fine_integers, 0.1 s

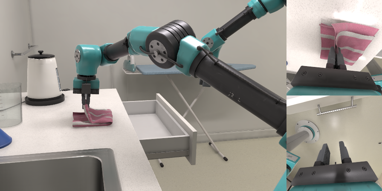R 588 -325 999, 9 10 -99, 76 -65 1, 30. L 824 204 972, 5 5 -100, -65 -75 -8, 3. Camera -2 897 1289, 60 -76 -26, -79 -62 0
58792,-32459,99946,-28002,-12992,-1916,2960,82405,20412,97150,-28776,10759,-470,252

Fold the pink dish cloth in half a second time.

58798,-32464,99940,-27997,-12991,-1908,2961,83677,21992,95151,-29786,11253,-501,0
